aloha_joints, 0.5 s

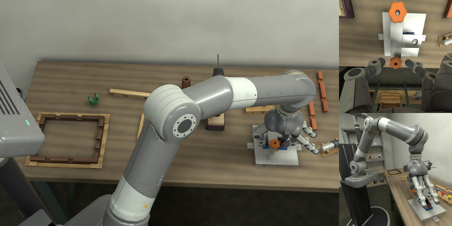R joints -15 30 -28 89 -6 76 8, 640 -53 121, 0 0 -100, 70 -72 0, 52, tips 0 -39 176, 30 122 159, 0 36 178, -30 123 159. Torso joints 688. Base. Camera -70 -349 1282, 38 43 -82, 74 -67 -1
[-0.268, 0.523, -0.494, 1.556, -0.109, 1.330, 0.142, 0.34, 0.000, -0.039, 0.176, 0.030, 0.122, 0.159, 0.000, 0.036, 0.178, -0.030, 0.123, 0.159, 0.688, 0.000, 0.000, 0.000]

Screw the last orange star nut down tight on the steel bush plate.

[-0.282, 0.526, -0.514, 1.558, -0.098, 1.332, 0.227, 0.14, 0.000, -0.024, 0.176, 0.030, 0.124, 0.157, 0.000, 0.019, 0.178, -0.030, 0.125, 0.156, 0.688, 0.000, 0.000, 0.000]
